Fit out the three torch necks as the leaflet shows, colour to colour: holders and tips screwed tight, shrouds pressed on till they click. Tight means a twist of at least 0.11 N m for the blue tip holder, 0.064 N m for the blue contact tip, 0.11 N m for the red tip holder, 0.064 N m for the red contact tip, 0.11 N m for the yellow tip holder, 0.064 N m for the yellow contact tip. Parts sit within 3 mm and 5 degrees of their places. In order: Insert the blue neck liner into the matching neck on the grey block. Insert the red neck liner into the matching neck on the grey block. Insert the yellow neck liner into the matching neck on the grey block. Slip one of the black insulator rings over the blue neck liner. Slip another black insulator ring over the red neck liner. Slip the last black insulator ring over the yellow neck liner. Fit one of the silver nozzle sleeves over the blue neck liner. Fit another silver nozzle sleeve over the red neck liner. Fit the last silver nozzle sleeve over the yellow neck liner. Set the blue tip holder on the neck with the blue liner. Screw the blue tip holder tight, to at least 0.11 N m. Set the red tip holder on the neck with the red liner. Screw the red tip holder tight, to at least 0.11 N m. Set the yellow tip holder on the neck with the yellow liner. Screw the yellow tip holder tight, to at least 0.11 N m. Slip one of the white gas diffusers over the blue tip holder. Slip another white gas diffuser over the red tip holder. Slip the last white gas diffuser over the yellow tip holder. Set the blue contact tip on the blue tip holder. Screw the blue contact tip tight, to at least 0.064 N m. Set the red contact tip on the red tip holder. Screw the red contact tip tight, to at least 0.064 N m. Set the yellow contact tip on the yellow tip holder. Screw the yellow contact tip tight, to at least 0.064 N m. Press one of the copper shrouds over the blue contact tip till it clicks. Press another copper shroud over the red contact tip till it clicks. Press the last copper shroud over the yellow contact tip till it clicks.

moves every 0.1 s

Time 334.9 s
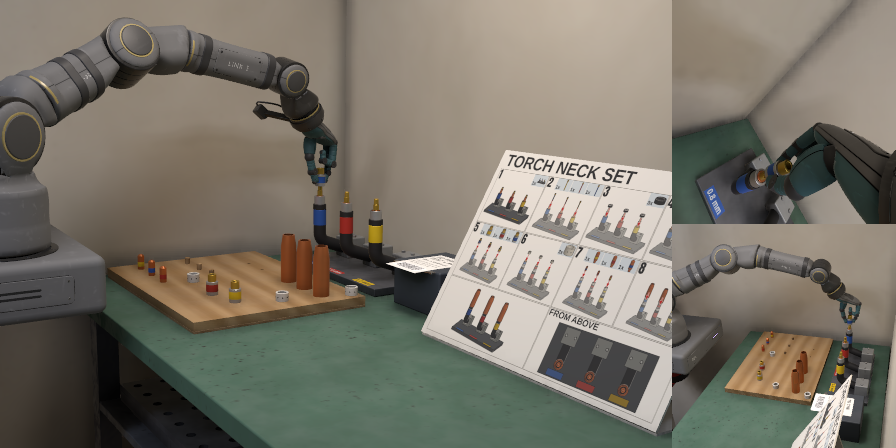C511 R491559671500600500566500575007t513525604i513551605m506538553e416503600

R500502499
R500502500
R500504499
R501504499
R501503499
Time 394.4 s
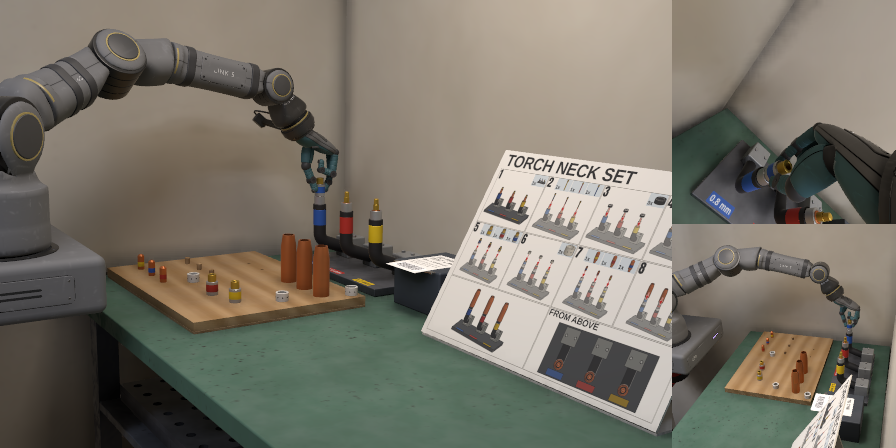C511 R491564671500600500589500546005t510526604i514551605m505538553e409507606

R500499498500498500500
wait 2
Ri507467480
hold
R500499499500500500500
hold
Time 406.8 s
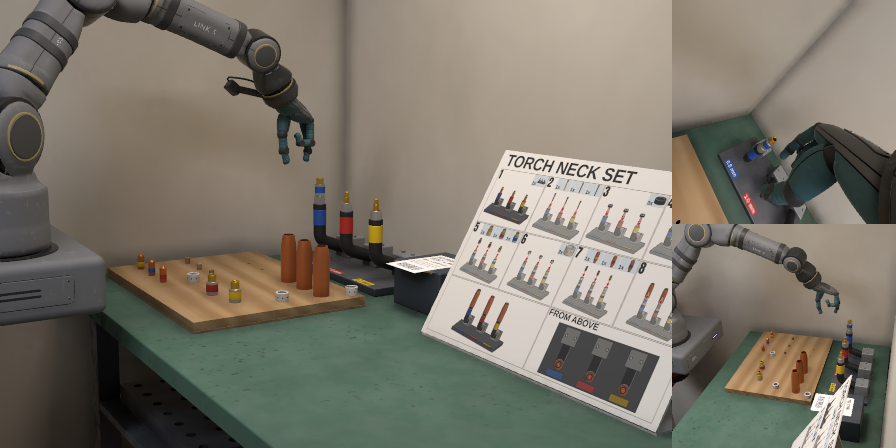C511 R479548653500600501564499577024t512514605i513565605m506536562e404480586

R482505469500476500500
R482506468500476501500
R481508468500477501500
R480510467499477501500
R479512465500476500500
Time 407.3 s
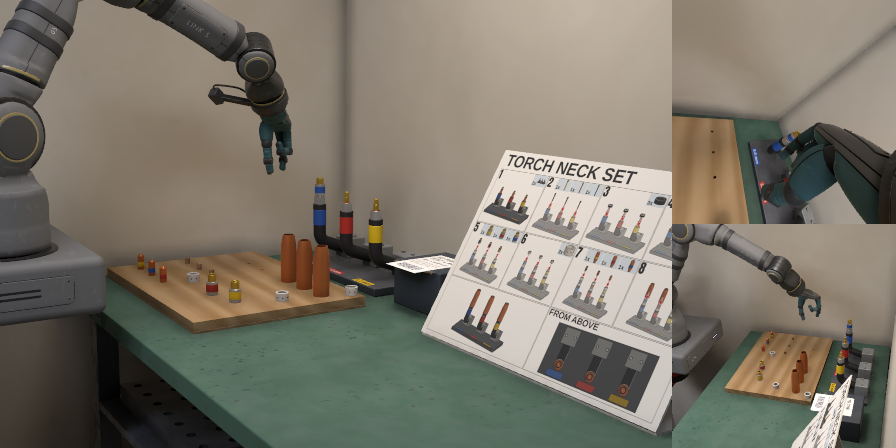C511 R472551642500600501538499593024t512514605i513565605m506536562e405473574

R478514462500477500500
R476519457500482500500
R473524453499489501500
R471529451499495501500
R470533451
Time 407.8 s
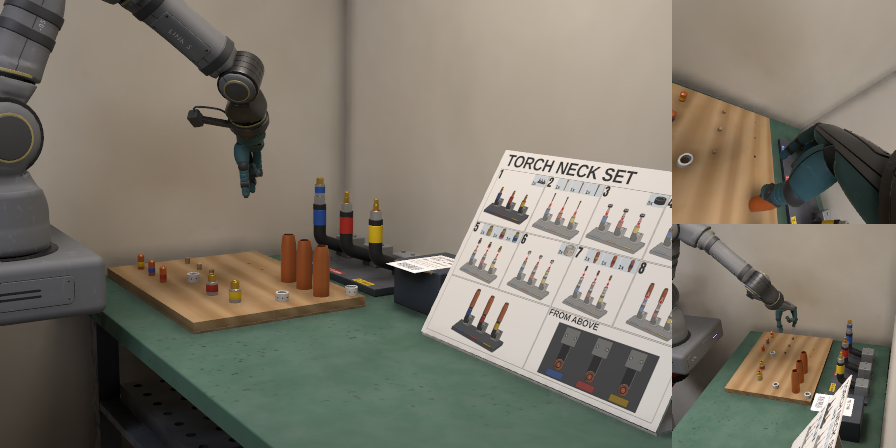C511 R460560622500600501512499599024t512514605i513565605m506536562e402469565

R471538453
R474543456
R479548464e511504504
R484550472e521509512
R490544483e524512515
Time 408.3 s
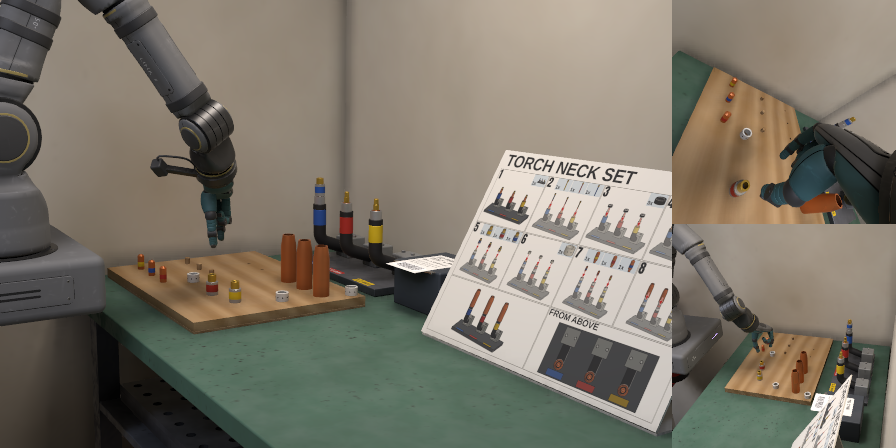C511 R449578605500600501512499599024t512514605i513565605m506536562e404469563

R495534491
R499520497
R500509499
hold
hold
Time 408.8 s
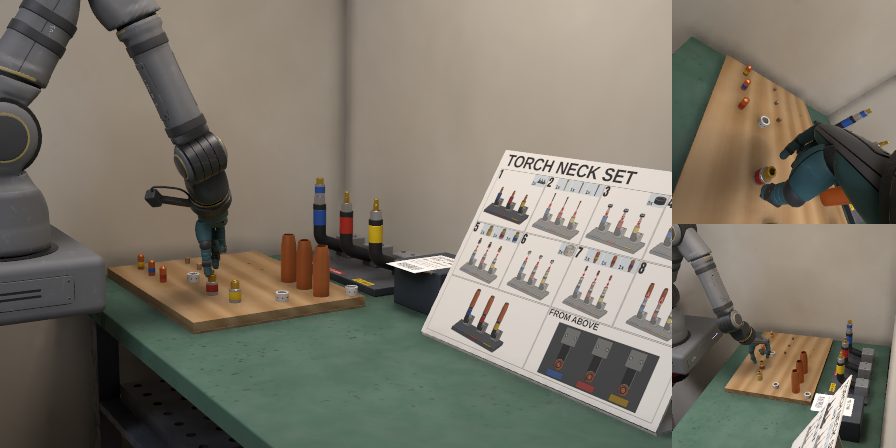C511 R448587603500600500511500599024t512514605i513565605m506536562e410473566

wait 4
R501500501
hold
hold
hold
R500507500t500504500i500497500
R501514501500499500500t500507500i500495500
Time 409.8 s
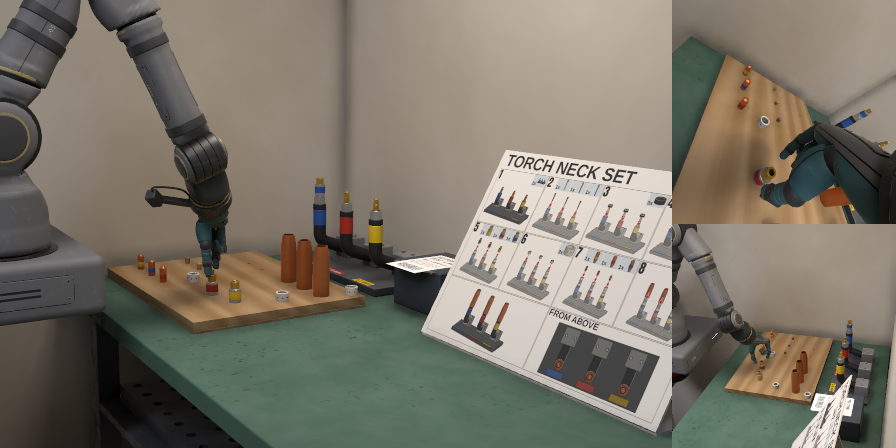C511 R448587603500600500511500599024t512514605i513565605m506536562e410473566

R501518501i500495500
R501517500t500506500i500495500
R501512500t500505500i500494500
R500508500t500505500i500494500
R500504500t500505500i500494500
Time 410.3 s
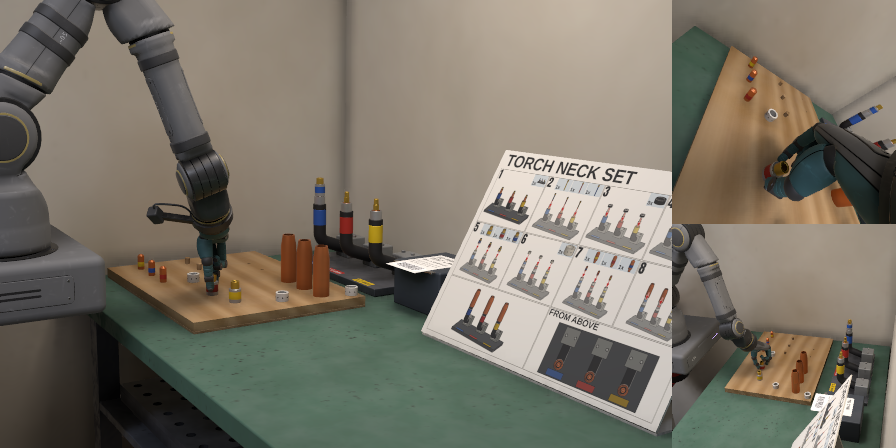C511 R448594604500600500511500599011t512523605i513556606m506536562e415476569

Rt500505500i500494500
Rt500503500i500494500
Rt501503499i501496499
Rt501507497i501493497m500500499
Rt501511496i502489496m500500497
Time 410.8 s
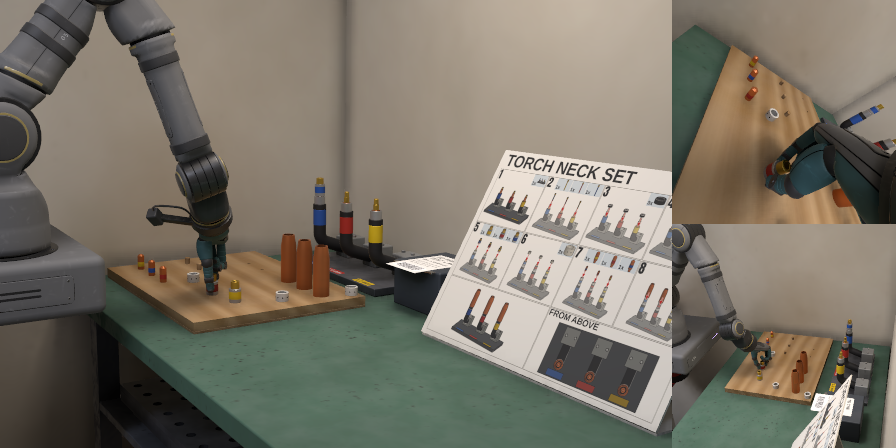C511 R448594604500600500511500599007t512525605i513553606m506536562e416477569

R501500500t501512496
Rt501511497m500500497
Rm500500497
R500498500
R500491499m500500497
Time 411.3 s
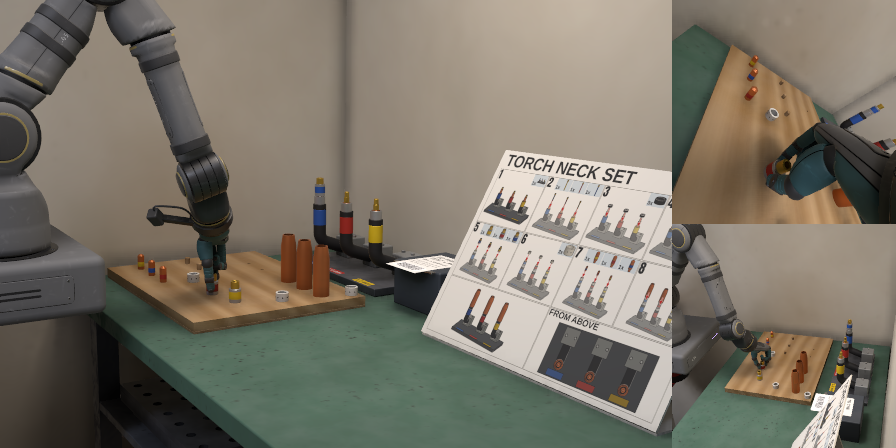C511 R448594604500600500511500599006t513526604i513552605m506536557e416477569

R501482500500501500500
R506467503500502500500
R511455509500504500500m500500498
R520448516500506500500
R527448523500508500500
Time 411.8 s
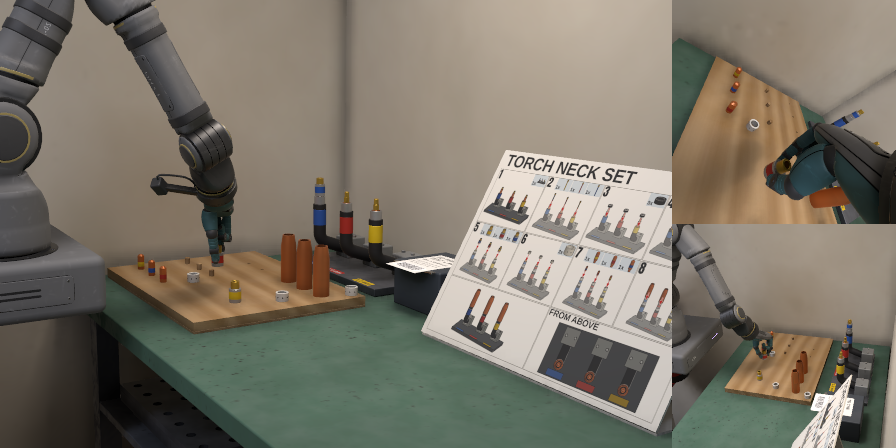C511 R451580606500600500514500599006t513526604i513553605m506536554e406471565

R534452529500509500500m500501499
R539455533500510500500
R542459536500510500500
R544462538501511500500
R545466539501511500500
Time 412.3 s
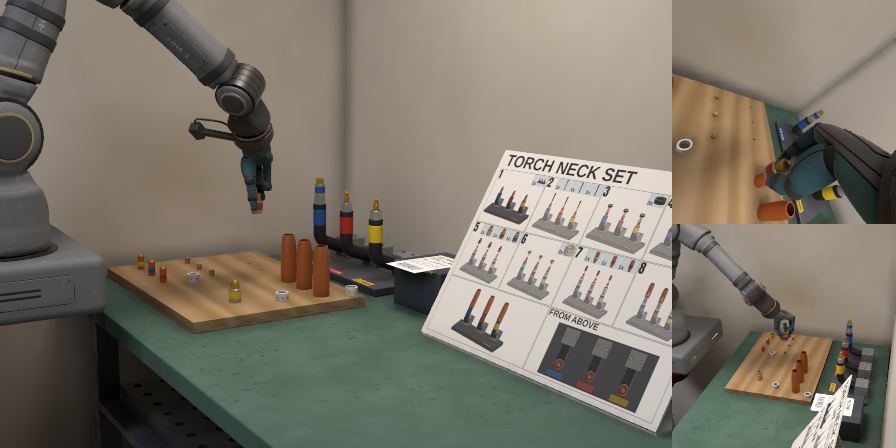C511 R467562620500600499528501596006t513526604i513553605m506537553e404470567

R546469540501511500500
R547473541500510500500
R548477542500509500500
R550481543501509500500
R550487543501508499500e529540535
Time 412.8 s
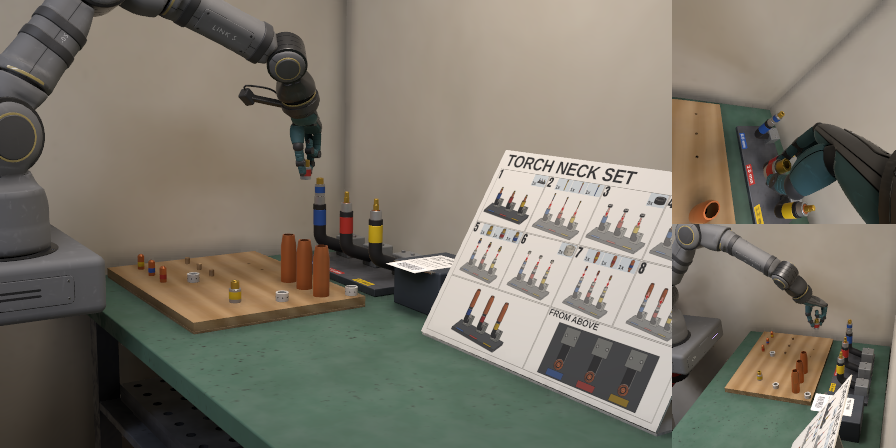C511 R487550637499600499541501591006t513526604i513553605m506537553e413479578

R547497541501506499500
R541508537
R529518525
R517523514
R507520505
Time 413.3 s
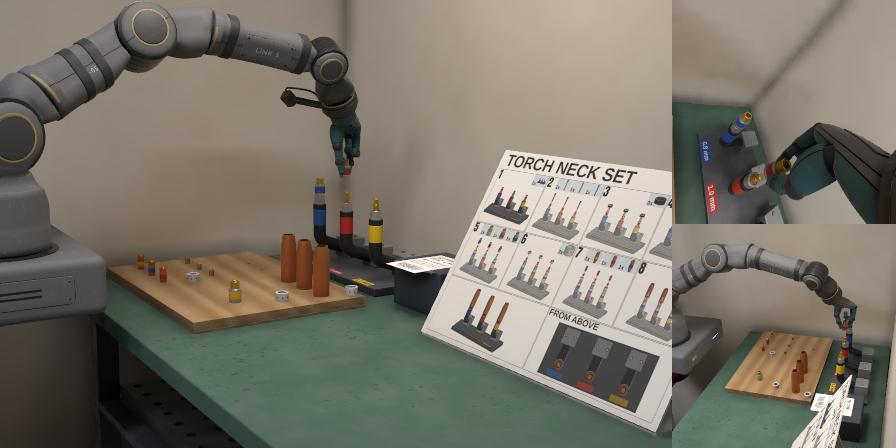C511 R503553651500600499546501589006t513526604i513553605m506537553e425498588

R502513501
R501506500
hold
hold
R500500499
hold
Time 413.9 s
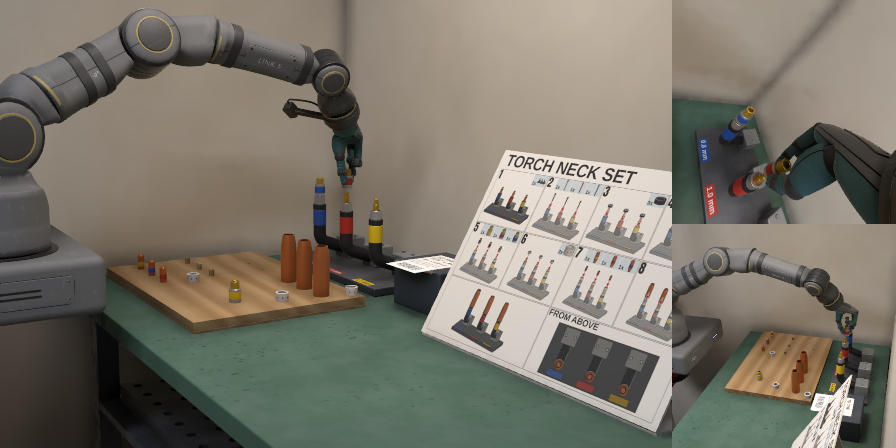C511 R503557652500600500546500589006t513526604i513553605m506537553e426499589

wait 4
R500499499
hold
hold
R500500498501501500500
R500500497502501500500
R500500497
R500500498502500500500
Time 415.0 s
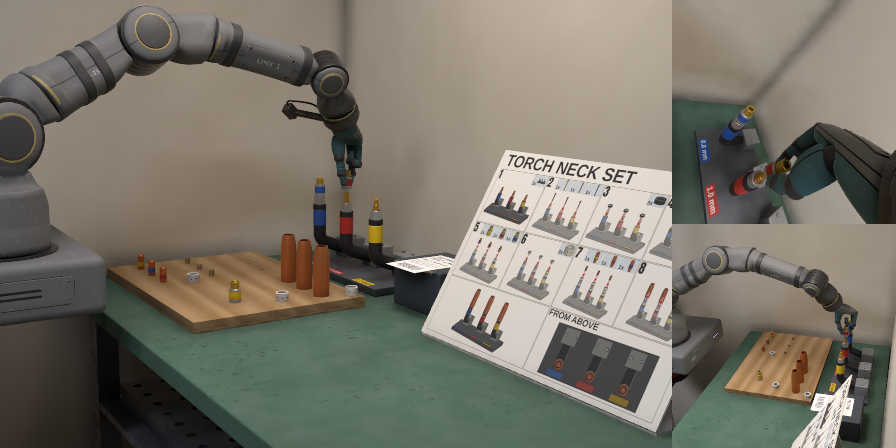C511 R503557651500600502547498588006t513526604i513553605m506537553e426498588

R500502499
R500503499
R501503499
R501503499
R501503499
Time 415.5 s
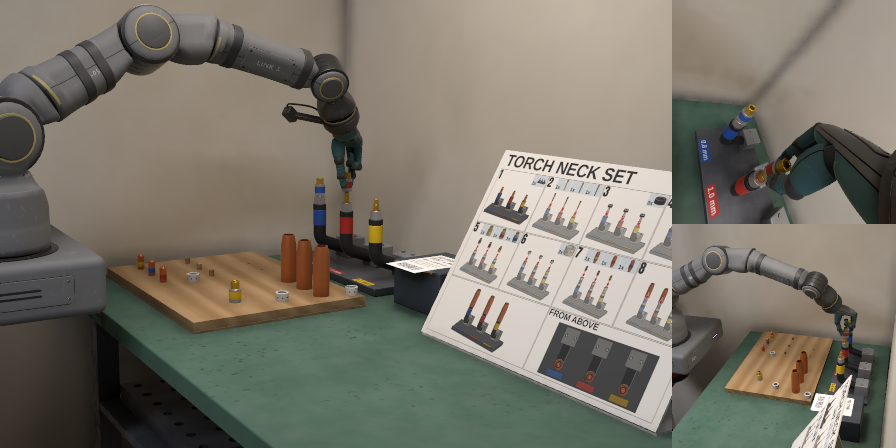C511 R503558651500600503547498588006t513526604i513553605m506537553e426498588

R500502499
R500502499
R500502500
R500503500
R500504500
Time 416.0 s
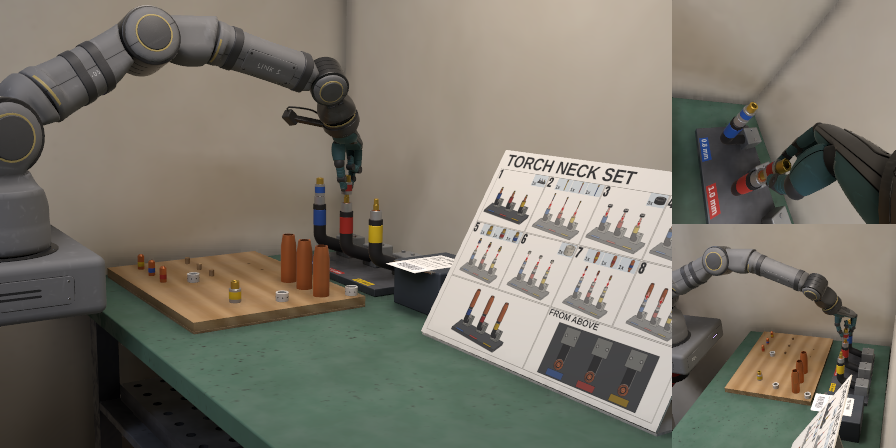C511 R503560651500600503547498588006t513526604i513553605m506537553e426499588

R500504499
R500503499
R500503499
R500503499
R500503499
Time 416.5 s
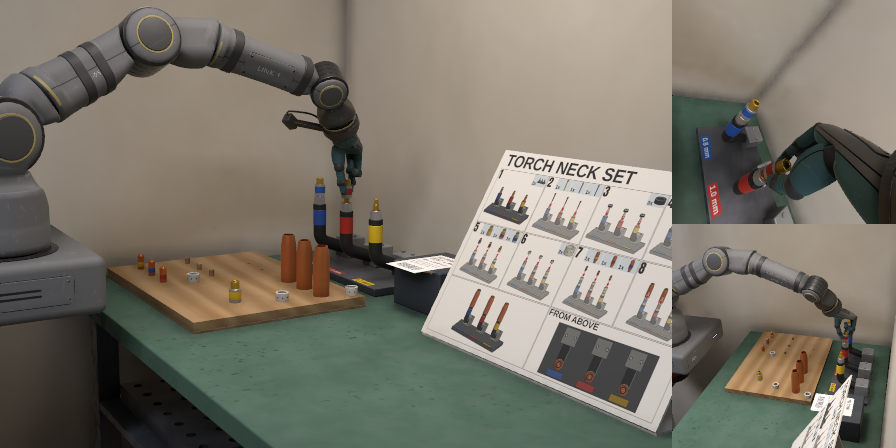C511 R503561651500600503547498588006t513526604i513553605m506537553e426499588

R500503500
R500502500
hold
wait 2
Rt500500499i500500499m500500501
Rt500495500i500505500m500500502
